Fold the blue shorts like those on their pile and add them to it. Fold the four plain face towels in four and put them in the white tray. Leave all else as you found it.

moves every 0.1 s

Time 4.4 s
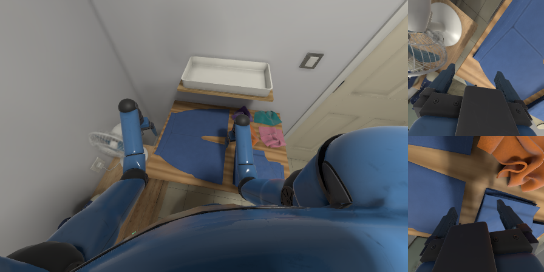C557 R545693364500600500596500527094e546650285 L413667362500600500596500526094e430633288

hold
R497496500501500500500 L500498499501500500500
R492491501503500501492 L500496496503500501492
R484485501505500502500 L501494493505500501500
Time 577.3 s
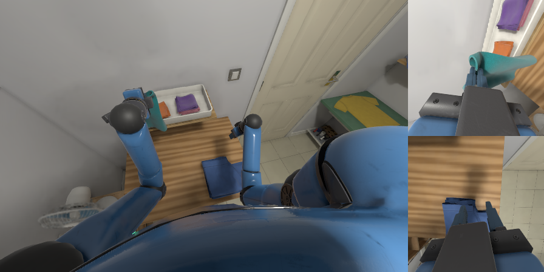C557 R543674369485594531590500543045e548651278 L437590358477545586512589456006e448639281

hold
hold
hold
hold
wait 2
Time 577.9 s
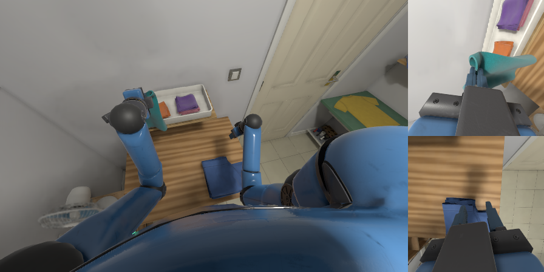C557 R543674369485594531590500543045e548651278 L437590358477545586512589456006e448639281

L500498501
L499497503
L499497504499500500500
L499497505
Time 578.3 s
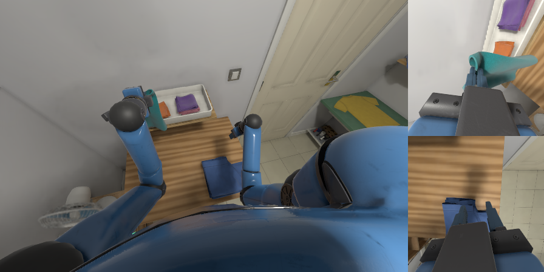C557 R543674369485594531590500543045e548651278 L437589359477546586512589456006e448638283

L499496506
L498495507499500500500
L498495507
L498495508499500500500
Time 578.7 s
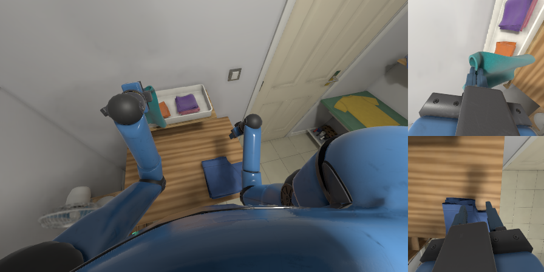C557 R543674369485594531590500543045e548651278 L436588362477547585513588455006e447635286

L498495510498500500500
L497495511
L497495512498501500500
L497496513
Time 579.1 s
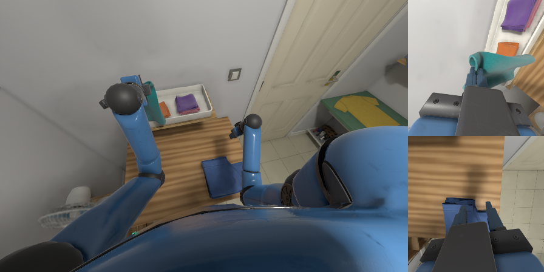C557 R543674369485594531590500543045e548651278 L435586367477550584513587452006e446632291

L497496514498500500500
L497498514498500499500
L496499515498500499500
L496500515497500500500
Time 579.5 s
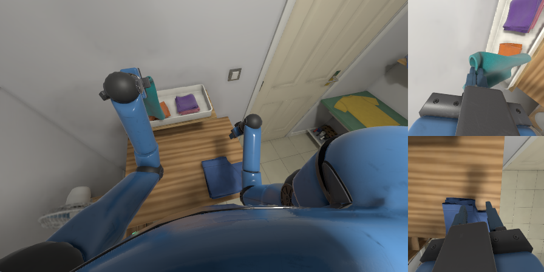C557 R543674369485594531590500543045e548651278 L433585374478553582514585449006e445628296

L496500516497500500500
L496502517497500499500
L495502517497500499500
L495503516496500499500
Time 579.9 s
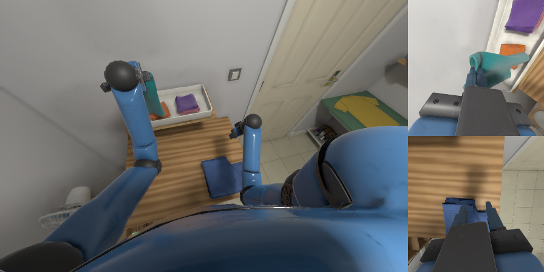C557 R543674369485594531590500543045e548651278 L431586381478557579515582445006e443624300

L496504514496500499500
L497506512496501499500
L498507509496501499500
L499509506496500499500
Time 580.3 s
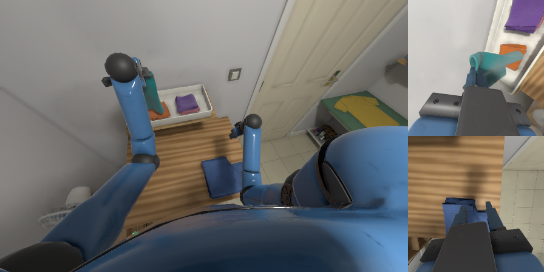C557 R543674369485594531590500543045e548651278 L430588387480562576516579440005e442621302

L499513504495500499500
L499517503494500499500
L499519502494500498500
L499518502494500498500
